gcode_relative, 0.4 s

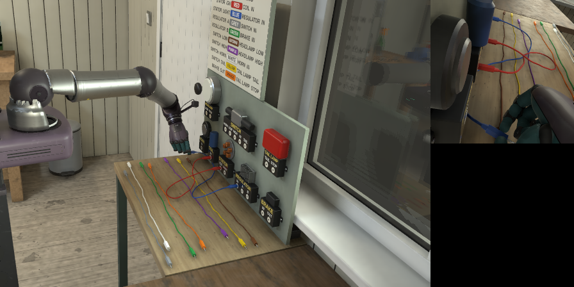R 651 151 28, 32 -15 -93, -40 -92 1, 0, tips 18 34 106, 19 55 108, 6 44 68, -10 41 60, -21 40 55. Base. Camera -85 -1220 742, 49 78 -39, 86 -50 7

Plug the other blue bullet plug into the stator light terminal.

G91 G1 X-46.8 Y-2.3 Z2.1 A0.2 B0.3 C-13.5 S0.0
